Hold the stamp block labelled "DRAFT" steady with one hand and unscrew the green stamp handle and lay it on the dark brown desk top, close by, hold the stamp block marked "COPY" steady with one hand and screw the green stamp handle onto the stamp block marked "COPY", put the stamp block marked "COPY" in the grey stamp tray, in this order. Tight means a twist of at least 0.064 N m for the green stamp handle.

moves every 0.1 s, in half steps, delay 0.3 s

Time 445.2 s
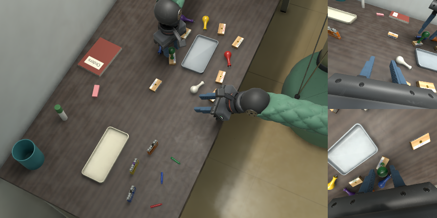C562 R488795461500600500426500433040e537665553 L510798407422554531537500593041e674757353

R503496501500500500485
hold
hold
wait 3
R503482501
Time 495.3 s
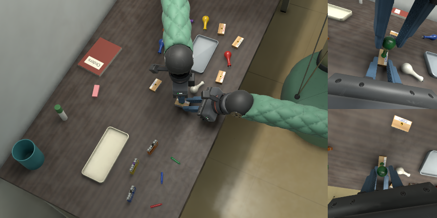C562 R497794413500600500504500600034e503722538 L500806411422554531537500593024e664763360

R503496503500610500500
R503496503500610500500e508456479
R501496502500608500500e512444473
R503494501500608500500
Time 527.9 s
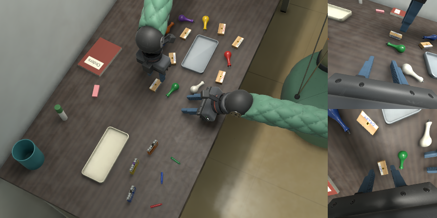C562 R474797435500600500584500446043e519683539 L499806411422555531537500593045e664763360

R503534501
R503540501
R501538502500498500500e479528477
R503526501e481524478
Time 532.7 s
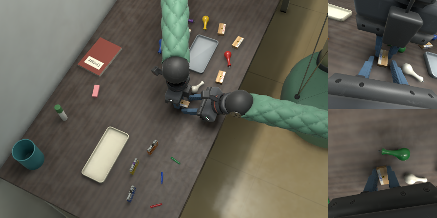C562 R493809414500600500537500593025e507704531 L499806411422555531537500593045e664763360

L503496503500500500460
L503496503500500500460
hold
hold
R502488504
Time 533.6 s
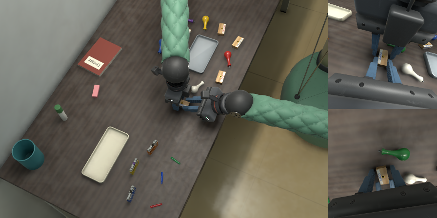C562 R493808414500600500537500593042e507704531 L499806411422555531537500593024e664763360

R501460517485462520500e506506548
R501472522483454525500e521472541
R499474522482450528500e538426527
R501478530482446534500e543428533
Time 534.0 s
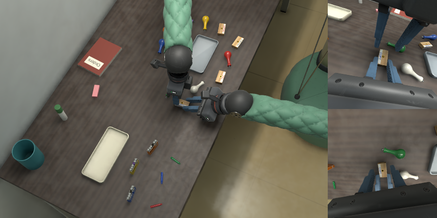C562 R493798415494600493524508597042e509703537 L500806411422555531537500593024e664763360

R501482537484442542500e536458552
R500488544486438548500e533478560
R499486547488436556500
R500488544491438559500
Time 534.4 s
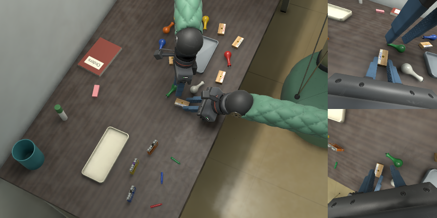C562 R493794419479595478488520597042e517690547 L500806411422555531537500593024e664763360

R504500538495446557500
R503512527496460546500
R501518513498482525500
R502516504
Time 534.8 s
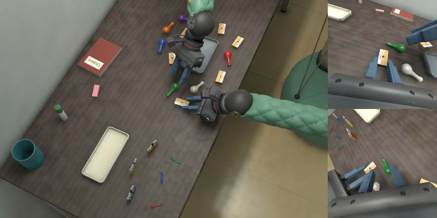C562 R492792430458578453435510575042e527683562 L499806411422555531537500593024e664764360

hold
R503498501500500500500
hold
hold
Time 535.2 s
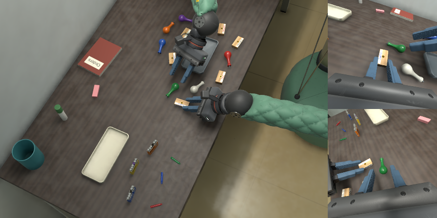C562 R492796432453570447425500566042e526690568 L499806411422555531537500593024e664764360

hold
hold
hold
R504496498 L504496500
hold
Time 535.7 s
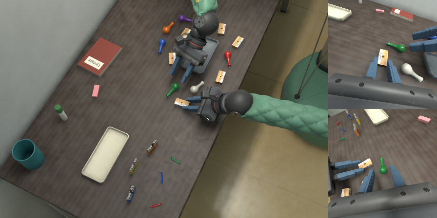C562 R492797432453570447425500566042e526690568 L499806411422555531537500593024e664764360

hold
hold
R498512496
R494528492
R491538491e463558486
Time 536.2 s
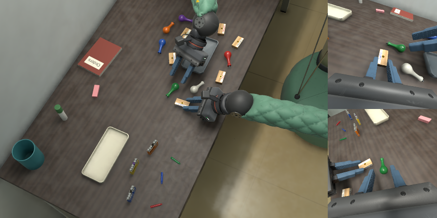C562 R493797432453570447425500566042e526690568 L500806411422555531537500593024e664764360

R493536490
R495526494
R499516498
R502506499
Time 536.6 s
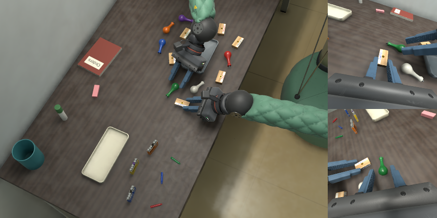C562 R491803430453571447425500566042e522696567 L500806411422555531537500593024e664764360

hold
hold
hold
hold
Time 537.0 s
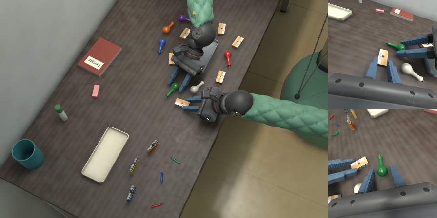C562 R490807429453570447425500566042e519701566 L500806411422555531537500593024e664764360

R503496501500500500485
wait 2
R501496502500500500497
hold
R503496501
R503494501498500501496
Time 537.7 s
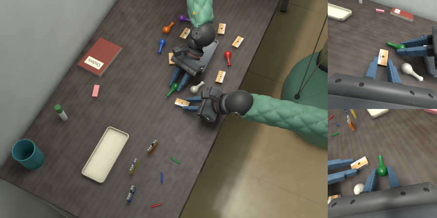C562 R490807429453571447425500566027e519701566 L500806411422555531537500593024e664764360

R503486501498500501509
R503478501502500499500
R503468503508502490500
R503462503512504479500
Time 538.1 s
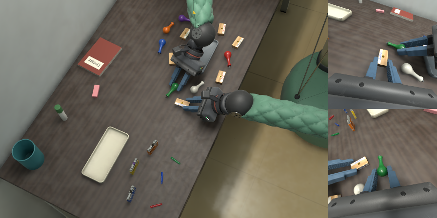C562 R490807429453570447425500566027e519701566 L500806411422555531537500593024e664764360

R503462503514504472500e527402438
R504468500515502471500e525410429
R504472498517504470500e511450447
R503472497520506467500e484516485
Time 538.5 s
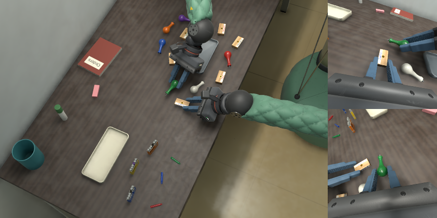C562 R490803429456574450426501567027e523690562 L500806411422555531537500593024e664764360

R505470496524506461500e457574511
R510466493528508455500e446586496
R515466484533508452500e444570457
R518470477537508455500e443564436
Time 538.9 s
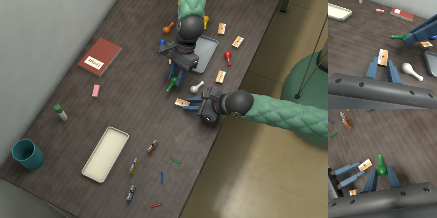C562 R490796429474589463430509571027e527678555 L500806411422555531537500593024e664764360

R519478474533508461500e441576432 L504496498
R514486478527508468500e445582441
R510490484524506471500e457564438 L503496503
R510490484525506473500e471528421
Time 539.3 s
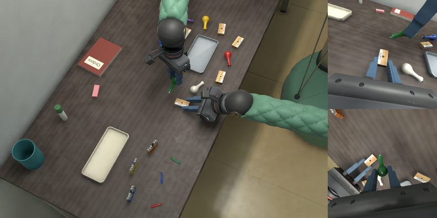C562 R492790425504599485438515577027e518691550 L500806411422555531537500593024e664764360

R511492482525506473500
R512490479526506475500
R513494476530506473500
R514496474532506473500 L503496501
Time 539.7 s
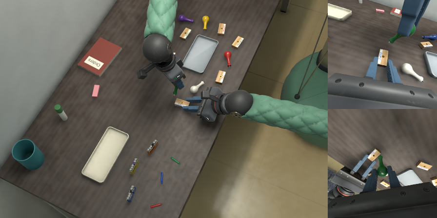C562 R494788421524597501445513582027e510702538 L500806411422555531537500593024e664763360

R513500476530506473500
R509508485517504484500e498502413
R506516493
R503514501500500500500
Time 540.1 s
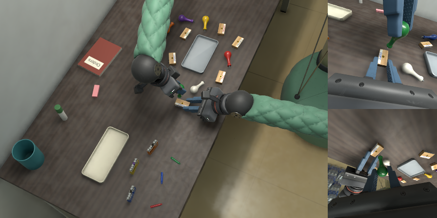C562 R496787416546586522451504587027e509697519 L500806411422555531537500593024e664763360

R503510503 L502496504
hold
hold
L504496500
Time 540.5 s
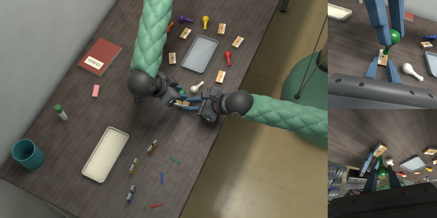C562 R497790413552581528452501588027e509697510 L500806411422555531537500593024e664763360

hold
R503496501
hold
R502498499
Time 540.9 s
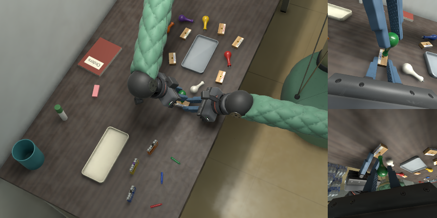C562 R497791413552581528452501588027e509698509 L500806411422555531537500593024e664763360

R499502498
R499504498
R502502499
R503502501
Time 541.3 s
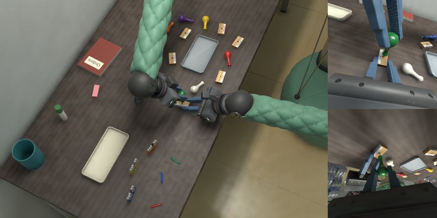C562 R497792413552581528453501588027e509698509 L500806411422555531537500593024e664763360

L503496503
R503500503
hold
R503500501
